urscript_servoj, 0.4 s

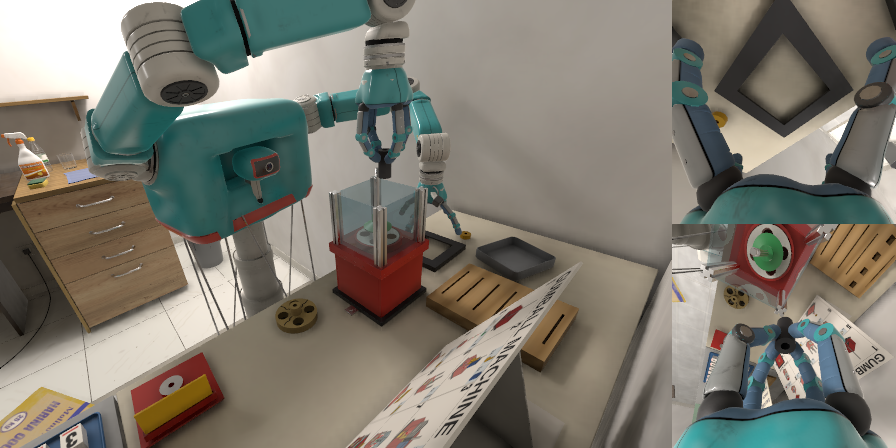R joints 116 27 -83 56 -63 99 -98, 510 -41 357, 0 0 -100, 88 -47 0, 15, tips 0 -14 122, 16 0 122, 0 15 123, -13 0 122. L joints 86 59 -94 98 -85 69 -47, 476 261 84, 0 0 -100, -20 -98 0, 126, tips 0 91 111, 90 0 112, 0 -90 112, -90 0 112. Torso joints 490. Base. Camera 760 -479 484, -57 69 -45, 79 61 -7
servoj([2.0279, 0.4646, -1.4540, 0.9714, -1.1082, 1.7295, -1.7115]) # right
rq_move(224) # right
set_thumb([0.000, -0.014, 0.122]) # right
set_index([0.016, 0.000, 0.122]) # right
set_middle([0.000, 0.015, 0.123]) # right
set_ring([-0.013, 0.000, 0.122]) # right
servoj([1.4939, 1.0346, -1.6357, 1.7124, -1.4824, 1.2113, -0.8248]) # left
rq_move(0) # left
set_thumb([0.000, 0.091, 0.111]) # left
set_index([0.090, 0.000, 0.112]) # left
set_middle([0.000, -0.090, 0.112]) # left
set_ring([-0.090, 0.000, 0.112]) # left
set_torso([0.490])
set_base([0.000, 0.000, 0.0000])

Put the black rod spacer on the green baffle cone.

servoj([2.0719, 0.3740, -1.3977, 1.0393, -1.0863, 1.7149, -1.8074]) # right
rq_move(254) # right
set_thumb([0.000, -0.004, 0.117]) # right
set_index([0.002, -0.001, 0.115]) # right
set_middle([0.000, -0.002, 0.114]) # right
set_ring([0.000, -0.001, 0.116]) # right
servoj([1.4949, 1.0343, -1.6353, 1.7120, -1.4815, 1.2123, -0.8251]) # left
